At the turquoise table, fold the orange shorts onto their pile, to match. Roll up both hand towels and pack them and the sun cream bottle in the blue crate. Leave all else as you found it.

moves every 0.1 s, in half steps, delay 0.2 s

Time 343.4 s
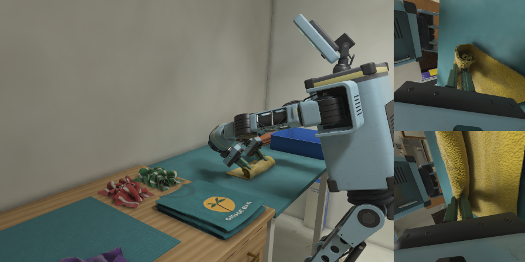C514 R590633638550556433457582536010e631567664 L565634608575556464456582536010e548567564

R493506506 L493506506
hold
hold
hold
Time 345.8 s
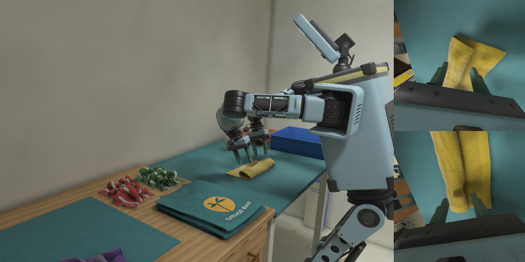C514 R585624642511594466427530561052e646539683 L559625612536593496426531560052e532539544

R509500495520500523500 L508502493520500524500
R509502495519500522503 L508502493518500524503
R510504493519500522500 L510502492519500522500e499486488
R510504492520500523500e509494504 L509504491519500522500e495504482
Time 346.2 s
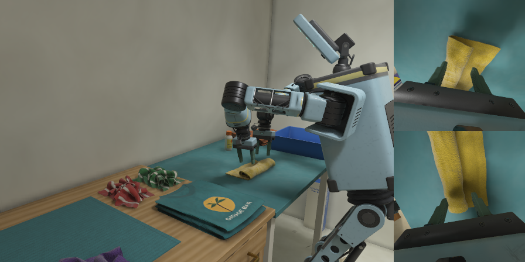C514 R587624641493598481423507564056e650531685 L561625611517598511423507563056e531531541

R510504492520500523500 L509504491518500524500e495508487
R510506492519500522504 L510506492520500524503e496510494
R510506492520498523500 L513506491520500523500
R513508491520500523500 L512508488519500522500
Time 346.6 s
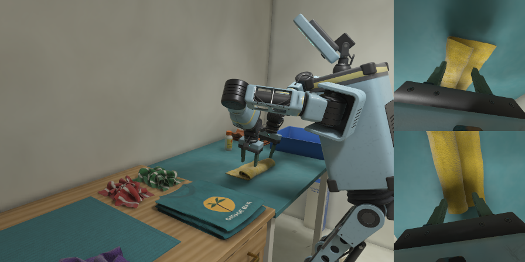C514 R589625639477597495424485563059e651529685 L563625609501597524424485563059e531530538

R512508488520500524500 L511508490518500524500
R512510488517500521500 L512508492519500522500
R508504493511500514500 L509504495513500515500
hold
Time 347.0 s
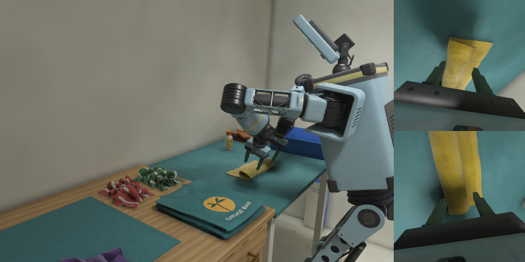C514 R592626637461592508428464559063e651533686 L566627606485592537428464559062e530535537

hold
hold
hold
R500514500498500499500e505520502 L499514502499500497503
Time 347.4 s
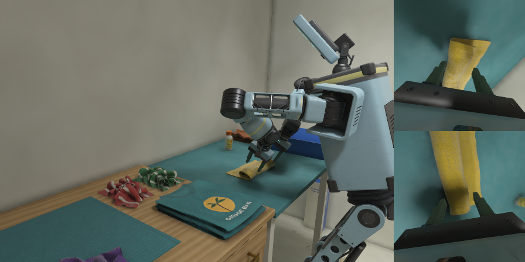C514 R593627636455588512431457557063e651536686 L567627606479588542431456557062e530538537

R500528500497500497500e511540505 L497526503497500497500
R502532501497500497500 L497530503497500497500
R502526501497500497500 L497528503497500497500
R502524501497500497500 L500526500497500497500
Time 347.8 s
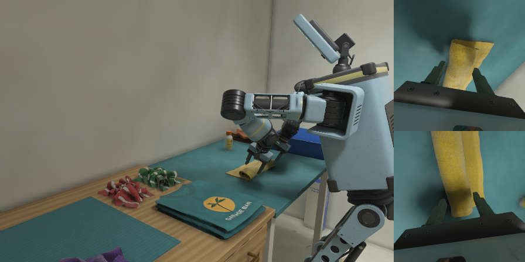C514 R593631636457589511430459558063e652542687 L567632606481589541430458558065e530541537

R501522498497500497500 L500522500497500497500e500518500
R500520500497500497500 L500518500497500497500e499516497
R500516500497500497492 L497514501497500497490
R497508503 L497508503
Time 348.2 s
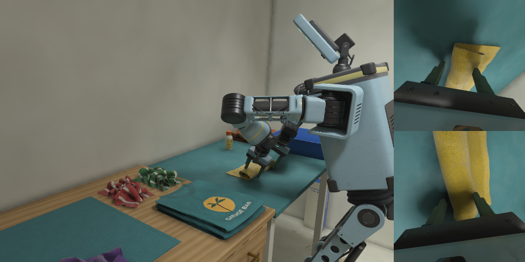C514 R593635636458590510429461559063e652544686 L567636606483590539429461558065e530543538

R496506505501500503484 L497506503501500503483
R495504506505500504500 L493504506503500503500
R493502506505500504492 L492502507503500503492
R490500507501500503500 L490500508
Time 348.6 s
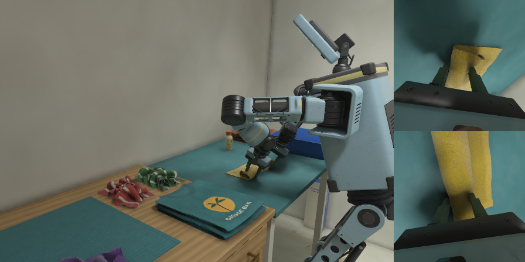C514 R593637637458590510429461559047e652546686 L566638607483590540429461559047e530545538

R493502506498500499492 L490502507500500500491
R495502506 L492502507
R493502506499500497490 L492502507499500497490
R496502505495500496490 L493502506496500494490
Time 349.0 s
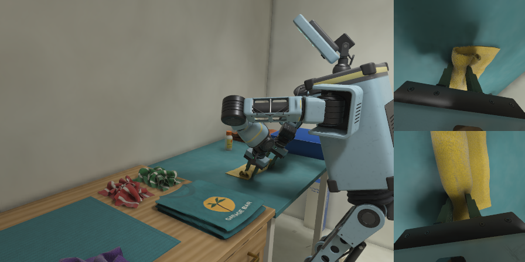C514 R591638638458590510429460559031e652546686 L564638608482590540429460558030e530545538

R497502503493500492490 L495502502493500492490e499498497
R499502502493500490490 L497502501493500492490
R499502502494500493491e493484497 L499504502493500492492
R499502502495500496491 L499502502495500496492
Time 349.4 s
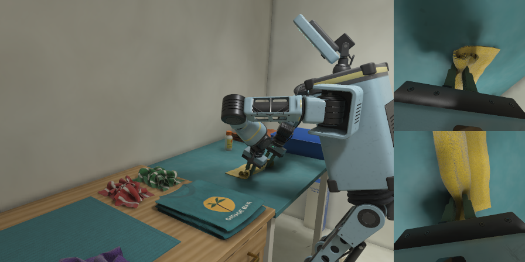C514 R590638638462592506427466560017e651544686 L563638609487592537427466560016e530544538

R500504500497500497492 L500502500499500497493
R500504500501500498493 L498504499498500499493
R500504500501500498493 L499504497498500499494
hold
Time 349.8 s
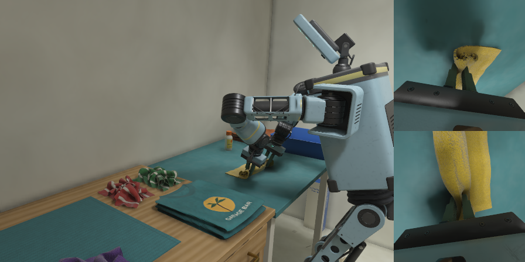C514 R590637638464593505427468560015e651542686 L563638610489593535427469560013e530543538

R500504500500500500500 L500504500
hold
hold
R505498498493500490500 L504498495493500492500
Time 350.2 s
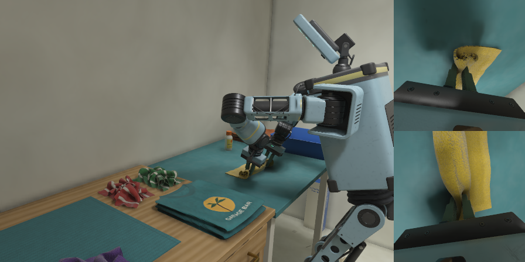C514 R590637638464593505427468560015e651542686 L563638610489593535427469560013e530543538

R510492493484500482500e505490502 L509492491486500483500
R511492490481500478500e511498505 L512490488481500478500
R515494487481500478500e507500503 L517492486481500478500e500490500
R519494482481500478500e502494501 L524494482481500478500e497510492
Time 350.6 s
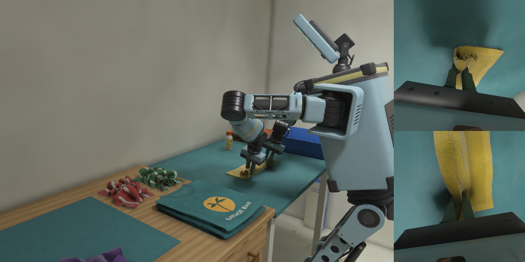C514 R592636637473596497424481562014e652541686 L564637608498596527424481562013e530539539

R523494478480500477500 L529498476482500476500e496514489
R523494478480500477500 L529496476482500476500
R524496482480500476500 L525496479480500476500
R514496489479500473500 L515496487479500475500
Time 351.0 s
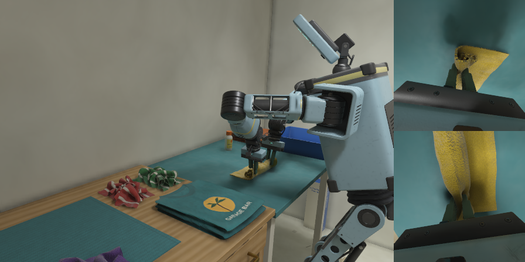C514 R595635634487598485423499564014e652540687 L569636604512598516423499563012e530541537

R504496495478500472500 L504496495477500474500
R496494500476502471500 L496492500476500471500
R490492502476502471500 L492492503476500471500
R488492503475500473500 L489492504478500472500
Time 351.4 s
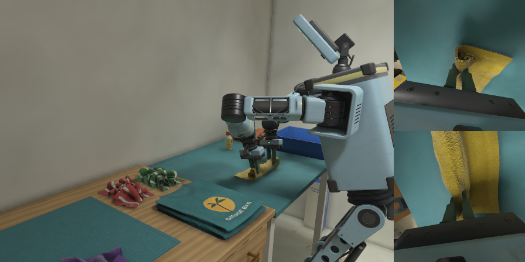C514 R598634632506595471425524562014e651543686 L571635602530595501425523561012e530543538

R488494503477500474500 L489494506478500472500
R489496506478500472500 L488496508478500472500e514528533
R486496507478500472500 L488498508478500472500e518528537
R486500507477500474500 L486500507478500472500
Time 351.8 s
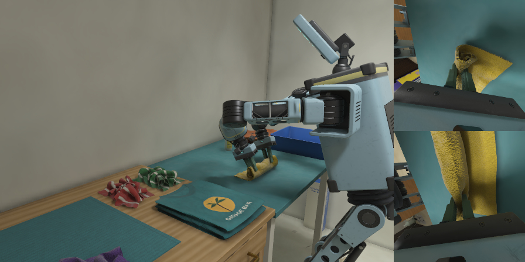C514 R595632633526584453434551555014e646552682 L568633603551584484433551554012e532551543

R484500506479500475500 L486500507478500472500
R486504507479500473500 L486504507479500475500
R484502510479500475500e451534444 L484504510480500476500
R483506512484500482500 L483506512484500482500
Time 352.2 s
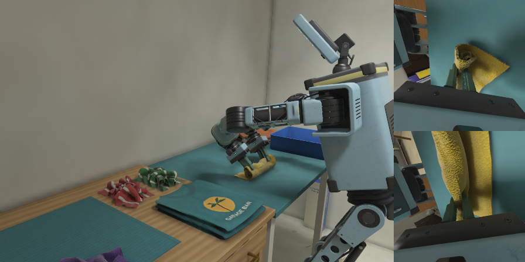C514 R592632635540571442444569546014e640558677 L566633605565571472444569546012e536557550

R483508514492500490500 L483508514490500489500
R484510517494500493500 L481510513494500493500
R485510513494500493500 L483512512494500493500
R490506507
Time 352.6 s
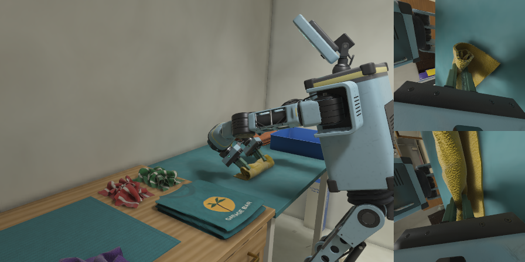C514 R588634637548560435453579539014e631565665 L562634607573559466453580538012e544565560

hold
hold
hold
hold
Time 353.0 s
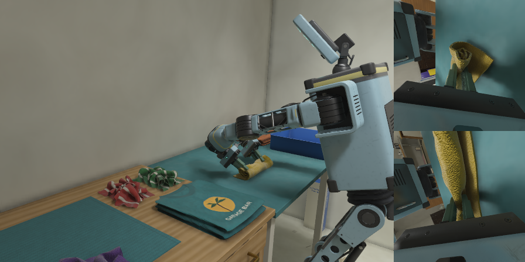C514 R587635639549557434455581537014e627569657 L561635608574557465455581537012e550568566

hold
R500498500500502500510 L500498500500500500510
R502496501501502503516 L500496500501500503518
R502492501503500503500 L500492500503500503500
R499488502 L499488502503500503500
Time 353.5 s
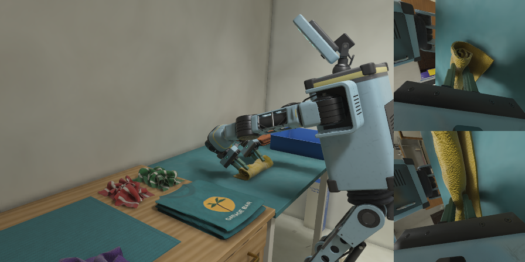C514 R587634639548558434455581538030e628568659 L561635608574558465454581537030e549568565

R488484508505500504500 L490484508505500504500
R479480517506500507504 L481480518506500507504
R475474521506500507500 L475476521506500507500
R477474520507500508506 L476474520506500507500
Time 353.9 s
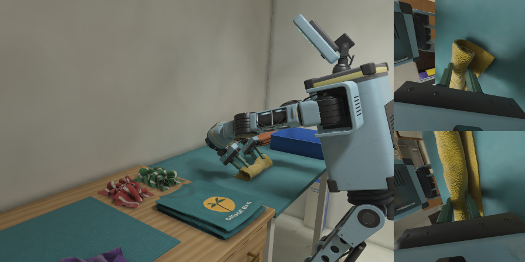C514 R585632640547561436453578540034e628566661 L559632610572561467452578539034e547565564

R484480510514498513500 L483476508509500513500e473458481
R492482503518498517505 L489476495514502522500
R498484495521498521500 L493476486516502523500
R502486492523498522505 L495478482518500524504
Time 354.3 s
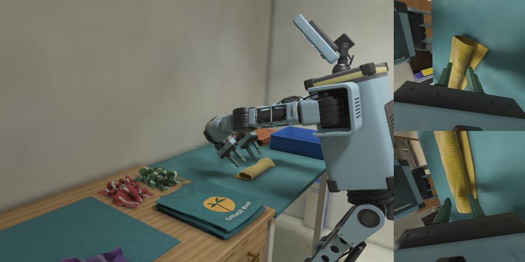C514 R581626643541571443445569547045e630557666 L554626612564571471444569545034e542556561

R502486490525498522500e530440540 L495476478518500524500
R502486490523498522505 L497476472518502524500
R503486488523498522500 L498476471515502525500
R504492486523498522505 L499476469515502525500
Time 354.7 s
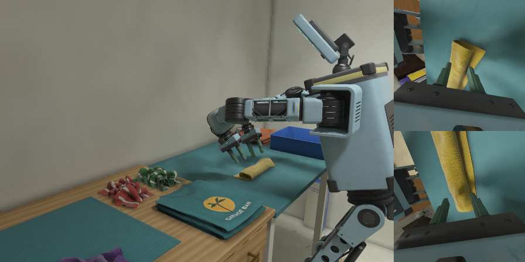C514 R581624642530584456435552555055e635548674 L553622609552583480435554553038e535548550

R504494486522496523500 L495474467518502524500e482450439
R502498486523496522506 L494474464516502523503e486452439
R501498483524498520500 L494472464514500522500e491458443
R499500482524500520505 L491472461511500520503e495462445
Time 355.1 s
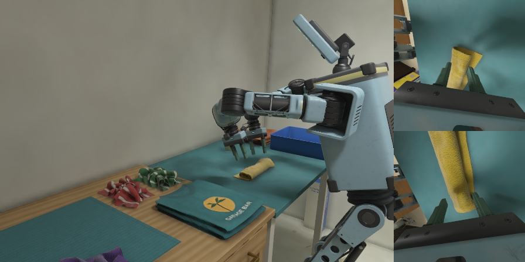C514 R582622639516594471427531561065e639538678 L552617602536593490427534559038e530537537

R498502481524500520500 L489472457509502519500e496464441
R496504480525500518506 L489472453509502519500e499468440
R495504478525500518500 L487472448509500519500e500472432
R494504475525500518506 L484470444509500519500e504474425
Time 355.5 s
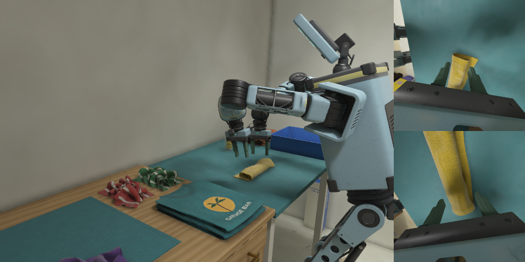C514 R582622635501599489424508564076e639529677 L550611593521598498424518562043e528528524

R494508471525500518500 L484472440509500519500e508480425
R492506470524500520505 L483468437509502519503
R492510470523500517500 L480470434509502519500
R492512470523502517500e467512465 L481470436509500519500
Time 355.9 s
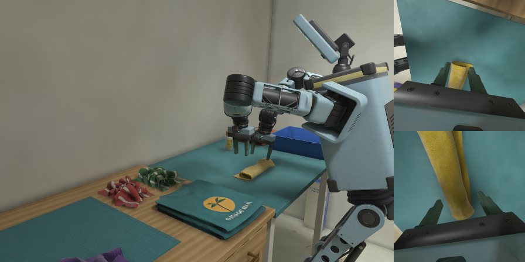C514 R580623629488599507424486563088e633522670 L547604581506600505422502563043e529523508

R494506480517502512500e480518482 L489482457505500513500
L496494485
R499502502
hold
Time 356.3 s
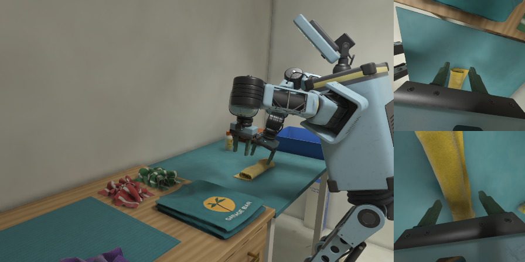C514 R579625623478596520426470561088e626523662 L544599570495599510423490563046e533523491

R500502500499498502493
R505510498497496507500
R511522496496496514493
R511528494494494517500
